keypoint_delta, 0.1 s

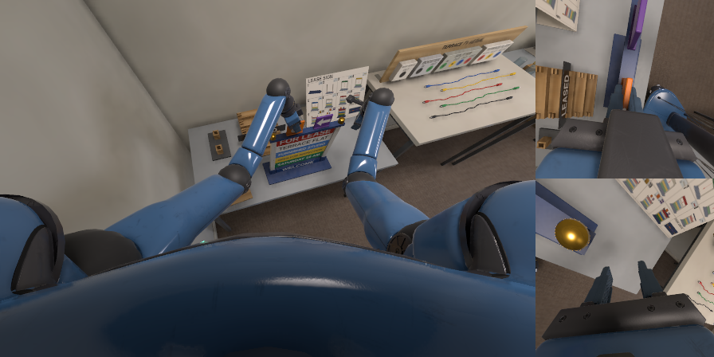R 420 642 598, 14 91 40, 43 -41 80, 46. L 125 601 528, 41 91 12, 28 0 -96, 12. Base. Camera 967, 0 90 43, 100 0 0

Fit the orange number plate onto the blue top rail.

R500500500 L500501500507501477494501524 B500500500
